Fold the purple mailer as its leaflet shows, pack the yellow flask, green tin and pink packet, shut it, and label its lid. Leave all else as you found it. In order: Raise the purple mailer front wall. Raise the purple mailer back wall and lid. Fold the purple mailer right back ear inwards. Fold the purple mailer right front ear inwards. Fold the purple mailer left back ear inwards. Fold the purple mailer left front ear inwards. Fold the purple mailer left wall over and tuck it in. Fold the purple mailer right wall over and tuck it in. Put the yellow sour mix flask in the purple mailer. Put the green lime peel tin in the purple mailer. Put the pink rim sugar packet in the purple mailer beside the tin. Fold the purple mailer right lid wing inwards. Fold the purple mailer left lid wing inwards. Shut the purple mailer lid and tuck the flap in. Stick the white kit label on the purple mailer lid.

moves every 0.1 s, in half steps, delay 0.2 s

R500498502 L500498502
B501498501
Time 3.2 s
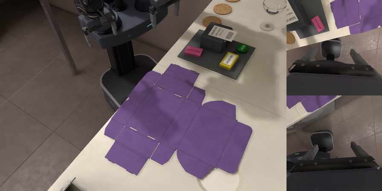C553 R440690475500600500419500442110e390609531 L508684491501600501419501442110e517613568

B503492504
B505483507
L498500500 B508474511
B511467515
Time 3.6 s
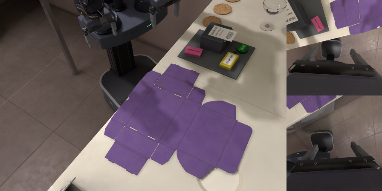C553 R440690472500600500419500441110e389609527 L508684489501600501419501441110e515613565

B514459518
B516453521
B518446524
B520440526
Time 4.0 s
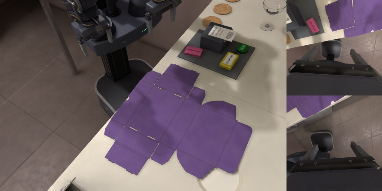C553 R435690458500600500422500437110e382609511 L502684478501600501422501437110e506613555

B521436528
B523433530
B523433530
B524431530
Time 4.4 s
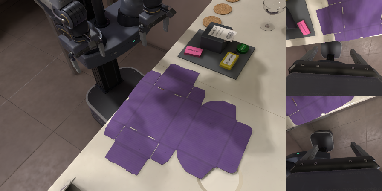C553 R429690431500600500428500430110e372609483 L494684457501600501428501430110e492613537

B523431530
B523431530
B522435529
B522437529
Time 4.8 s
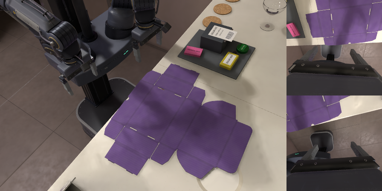C553 R425690405500600500434500425110e364609452 L487684437501600501434501425110e479613516

B520442526
B518447523
B516452521
B513460518
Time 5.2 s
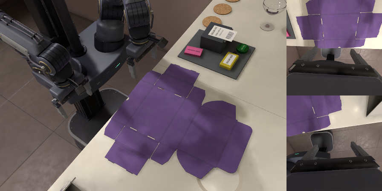C553 R424690386500600500440500420110e360609424 L484684422501600501440501420110e470613498

B511468514
B508476511
B505484507
R499498504
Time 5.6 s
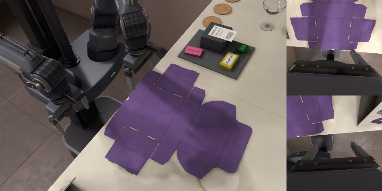C553 R424690373500600500443500418110e358609409 L483684411501600501443501418110e465613487

hold
hold
hold
hold
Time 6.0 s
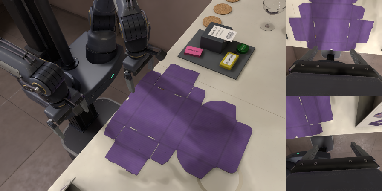C553 R424690372500600500444500417110e358609407 L483684410500600501444501417110e464613485

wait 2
E501500
E517500
E545500
E578501
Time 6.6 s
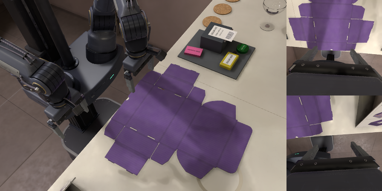C553 R424690371500600500444500417110e358609407 L483684410501600501444501417110e464613485

E601501
E605501
E587501
hold
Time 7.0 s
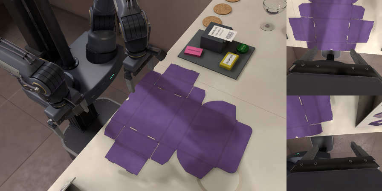C553 R424690371500600500444500417110e358609407 L483684410501600501444501417110e464613485

hold
hold
hold
hold
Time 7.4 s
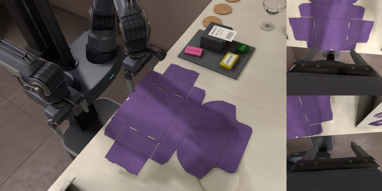C553 R424690371500600500444500417110e358609407 L483684410501600501444501417110e464613485

hold
hold
R537520485500500500460 L532520523500500500460
R574542470499498498460 L568542544499498498460
R597554462499498498460 L590556553497496499460
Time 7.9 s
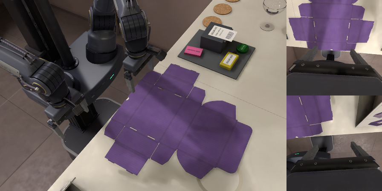C553 R429693369500600500444500417110e361609406 L486686413501600501444501417110e465613486

R596552461497498499500 L587554555
R594552460497498499500 L582552555499498498460
R593552462498496496460 L581552553499498498460
R593552462498498496460 L583552552499498498464
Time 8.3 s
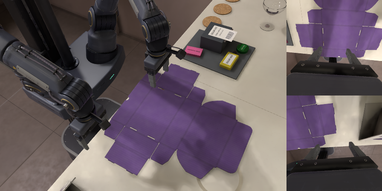C553 R447702362500600500445500417083e385610397 L503697422501600500445501417066e471614491

R594552459497498497461 L586552553499498498500
R596554460497498497500 L586552553499498498500
R594552459498498496500 L583552552497498499500
R592552460498498496500 L583552552497498499500
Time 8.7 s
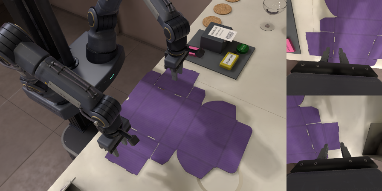C553 R466714354501600499446500416030e405618389 L520708433502600500446500416030e479618493

R586554463498498496500 L583552552498496496500
R555572477 L586554553
R517582494 L576554547499498498500
R496558502 L545572532
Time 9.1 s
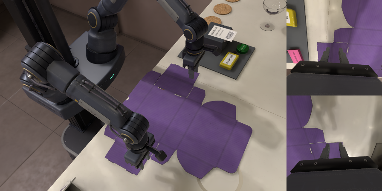C553 R483729346502600499447500415030e421631383 L540721444502600499448500415030e488624494

R496524502 L514584516
R500508500 L497568503
R498514501 L496538502
R498516501 L498518501
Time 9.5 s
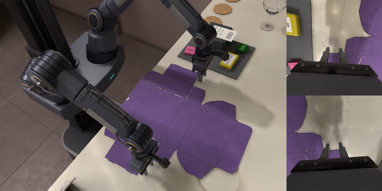C553 R483735346503600498447500415030e423634381 L544734447502600498448500415030e495631492

R498516501 L498516501
R498512501
hold
hold
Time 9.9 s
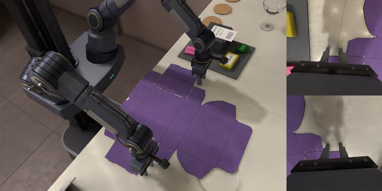C553 R483736347503600498447500415030e424635381 L544736447503600498448500415030e495631491

R489508505 L489508505
R483504510 L480504509
R474504514 L478504510
R466504518501502502500 L478504510499502503500
R466504518501504502500 L481504506499504503500
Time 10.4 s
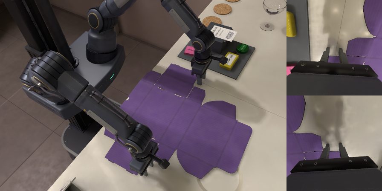C553 R482736347504600497447500415030e422633382 L543736448504600498448501415030e494630492

R465504516501506502500 L483504506501504502500
R467504515 L484504503502504504500
R471504513501504502500 L486504502502504504500
R478504510 L488504503
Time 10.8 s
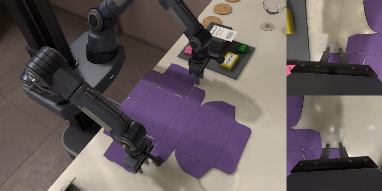C553 R476736350504600497445500417030e420630383 L541736448504600498445501417031e494629493

R487498506 L490498502
R495468502 L494468501
R502436505500500500540 L492436497498502501540
R510442542500500500500 L461442496496514495540
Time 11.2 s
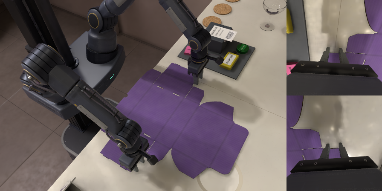C553 R474734351503600498444500417030e418628384 L540735449503600499444500417030e493628493

R517472585501500502500 L419470495496528491540
R521492609502500504500 L396490495497536488540
R522494611 L395490495497538488540
R521494609503500501500 L396492495498536490540
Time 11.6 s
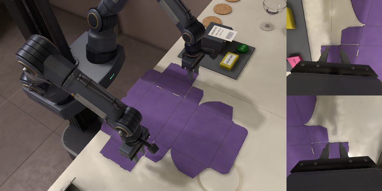C553 R477727365502600498444500417042e417623391 L527727447508600495431502428058e483619499

R522492611503500501500 L395490495498536490540
R520494607 L396492495499536487500
R520500605501500502500 L401492495499542487500
R513528577501500502500 L436494499506564489500
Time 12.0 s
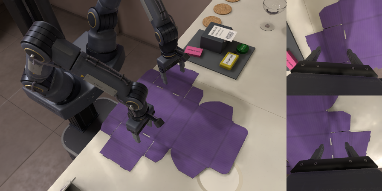C553 R481726384501600499444500417070e420620400 L509725446513599491417506445103e473613503

R507554549 L474498501513590490500
R503552521 L497500499517602488500
R501528506 L493500499517598488500
R498514501 L455494498511576486500
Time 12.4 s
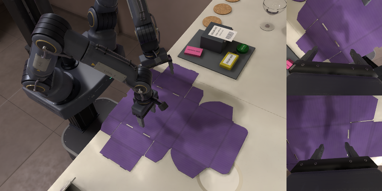C553 R484734399500600499444499417070e426622405 L498724446516598489401516504110e472612506

R497514499 L418492498505552487500
L395490495502540486500
L403496496500532487500
L439522497500520491500
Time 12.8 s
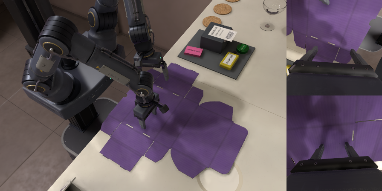C553 R484736399501600500444500417070e427623404 L484723445520597486415524546110e468610507

L476542500
L496536500
hold
L498500501
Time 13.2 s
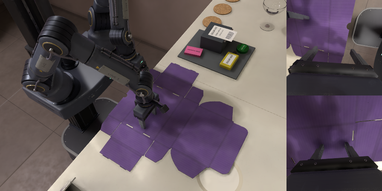C553 R484736399500600500444500417070e427623404 L477728445523596485420528554110e466610501

hold
L500504500
R496510500 L503522501498500496500
R496514500 L505540502498502495500
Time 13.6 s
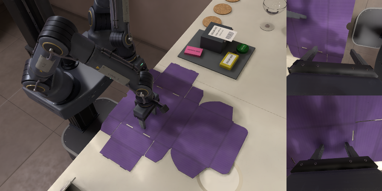C553 R484736399500600500444500417070e427623404 L477729445523596484420528554110e466610500

L511536495
L517520490497500499500
L521504488
L517494488
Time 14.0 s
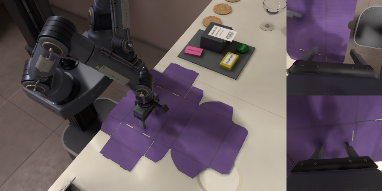C553 R484736399501600500444500417070e427623404 L479736444525595483421530554110e467612492

L509486491
L503478497
L504470498
L506464495
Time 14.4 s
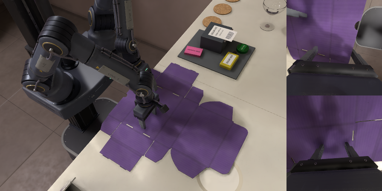C553 R484736399501600500444500417070e427623404 L482734442525595483421530554110e468612494

L514460492
R496516500 L518454485
L524456480
L530458475
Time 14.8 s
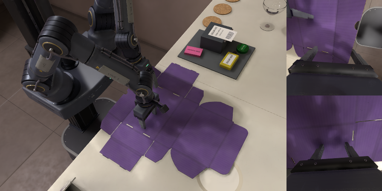C553 R484736399501600500443500418070e427623404 L484726441525595483421530554110e468611501

L540462471497500497500
L542470468495500494500
L544480467
L543492469495498494500
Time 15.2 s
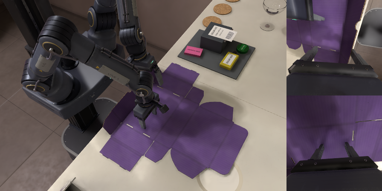C553 R484736399501600499443500418070e428623404 L490719436525595482422531554110e470611504

L543500469
L542508472
L539516474
L532520479
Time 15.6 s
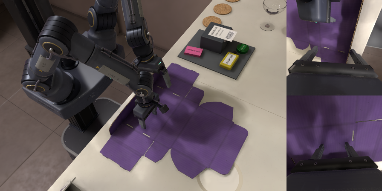C553 R484736399501600500443500418070e428623405 L499719430527595481422533553110e473613501

L524520485
L517518488
L510512493
L500508500499500498460
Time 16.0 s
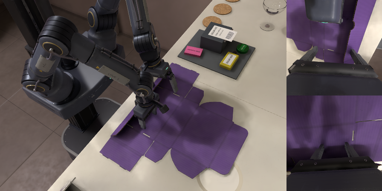C553 R484736399501600500443500418070e428623405 L503722427527594481422533553110e476615496

L482510513498500496460
L461514526498500496460
L449516537499500498500
L445516538
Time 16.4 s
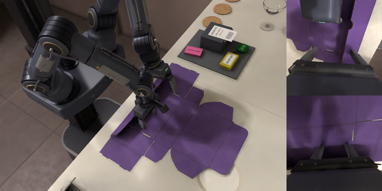C553 R484736399501600500443500418070e428623404 L500724429528594481422534553109e474614497

L447516537500500500460
L446514536500500500460
L446514536500500500469
L450512534
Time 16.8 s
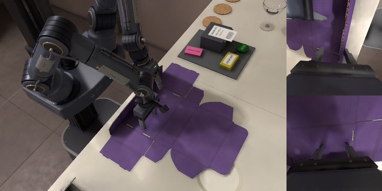C553 R484736399501600500443500418070e428623404 L489727437528594481422534553051e469611499

L466508522
L487502510
hold
L500498500500500500465
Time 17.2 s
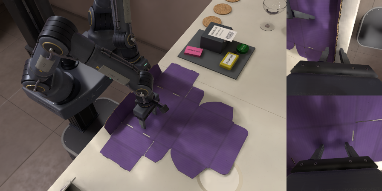C553 R484736399501600500443500418070e428623405 L482728442528594481422534553035e466610499

hold
hold
hold
hold
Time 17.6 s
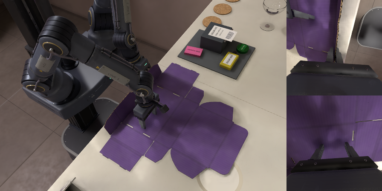C553 R484736399501600500443500418070e427623404 L483728441528594480423534553003e466610499

hold
R496468500
R496428495503500501460
R504426476512508492460
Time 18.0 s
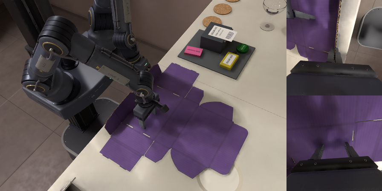C553 R484734399500600500443500418070e426622405 L483728441528594480423534553003e466610500

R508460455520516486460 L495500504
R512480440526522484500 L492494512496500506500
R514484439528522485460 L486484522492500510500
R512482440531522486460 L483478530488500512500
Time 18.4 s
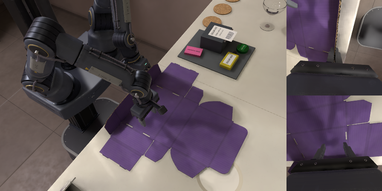C553 R486723389509599514435516426038e418620397 L482727443526594479422533553003e466610501

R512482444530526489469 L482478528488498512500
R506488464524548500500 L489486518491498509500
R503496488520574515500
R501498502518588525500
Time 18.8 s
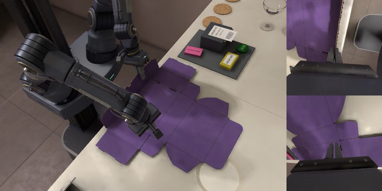C553 R488720380519594528418531451000e415624387 L479724447520594472419531550005e464608514

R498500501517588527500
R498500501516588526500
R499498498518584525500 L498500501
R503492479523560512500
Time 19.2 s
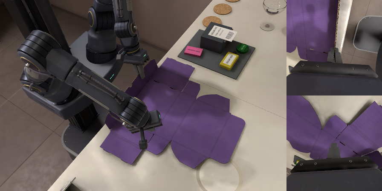C553 R488720380519594528402518506000e418623392 L479724448520594473419531550003e464608514

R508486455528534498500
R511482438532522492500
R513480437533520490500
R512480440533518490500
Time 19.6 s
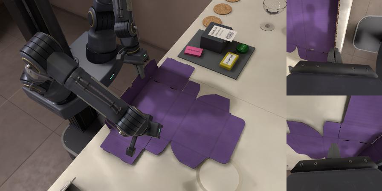C553 R490718372526589539409509539000e418626386 L479724448520594473419531550003e464608514

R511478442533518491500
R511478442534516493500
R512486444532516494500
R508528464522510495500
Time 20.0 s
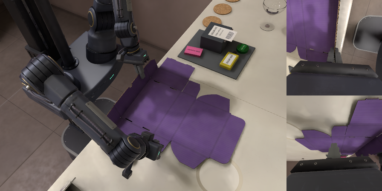C553 R493714359536576554415503552000e418636375 L479724448520594473419531550003e464608514

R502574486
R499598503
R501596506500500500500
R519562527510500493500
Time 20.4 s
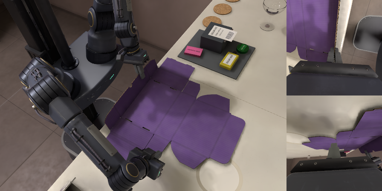C553 R494725354541569560417500556000e421647368 L479724447520594473419531550003e464608514

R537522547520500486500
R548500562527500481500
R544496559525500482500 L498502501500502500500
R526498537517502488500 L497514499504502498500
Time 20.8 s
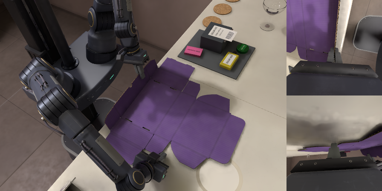C553 R502734364546555569417500556000e424656365 L479724447520594473419531550003e464608514

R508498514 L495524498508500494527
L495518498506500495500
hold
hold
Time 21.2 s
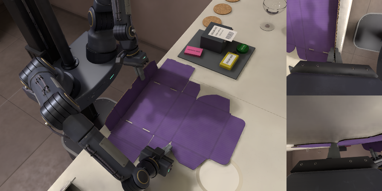C553 R504733367549550571418500557000e424659364 L479726447523594476420533551003e464608509

hold
L499500503
L497494503
L492472510
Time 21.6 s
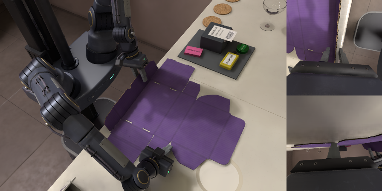C553 R504734367549550571418500557000e424659364 L479728447522595476420532552030e465609507

L487446515
L484432518
R499498503 L485434511500498500540
L494458472496486495540
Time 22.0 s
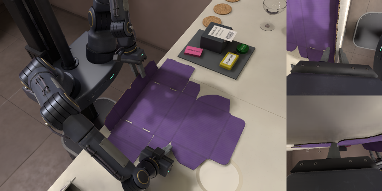C553 R504733367549550571418500557000e424659364 L476717450522595476420532551030e461607519

L504480437490470493540
L506496445486446502540
L501498478478428514540
L498498501474418521540
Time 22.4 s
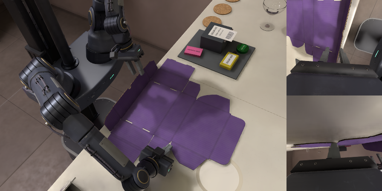C553 R504734367549550571418499557000e424659364 L477713440529593476410535525055e460607514

L497498503473416523540
L499500503473416523533
L501500502472416521500
L499500503474416521500
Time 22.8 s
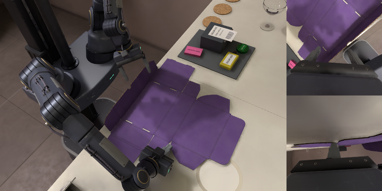C553 R504733367549550571418500557000e424659364 L476713440529593476407521470105e458606514

L500498496474418521500
L502496462478436510500
L510500430484456499500
L530528427491478495500
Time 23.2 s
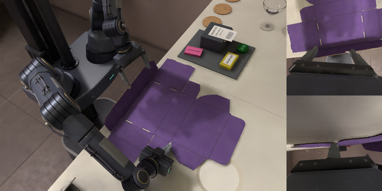C553 R504733367549550571418500557000e424659364 L477712438531592476436501423110e457606510

L552562445
L553588467
L540594477
L519570489
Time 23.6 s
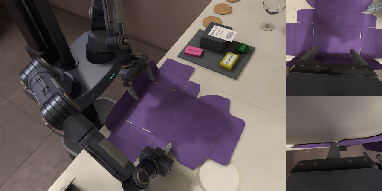C553 R504734367549550571418500557000e424659364 L486726424536590476444500417110e458610489

L504540498
L497524503
L500518504
L500512504
